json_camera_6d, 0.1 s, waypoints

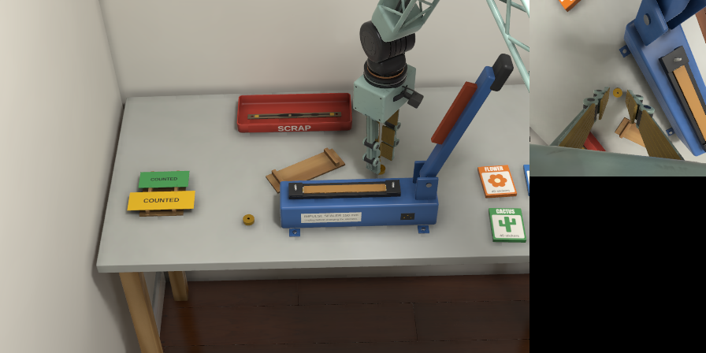R 264 -46 2010, 6 69 72, -65 57 -50, 42. Base. Camera 1486, -5 -69 -72
{"arm": {"position": [0.264, -0.046, 2.010], "rotation": [0.759, 0.439, -0.480, -0.649, 0.573, -0.501], "gripper": 0.042}, "base": [0.000, 0.000, 0.000]}

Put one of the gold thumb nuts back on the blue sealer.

{"arm": {"position": [0.266, -0.032, 2.023], "rotation": [0.757, 0.443, -0.480, -0.651, 0.569, -0.502], "gripper": 0.042}, "base": [0.000, 0.000, 0.000]}
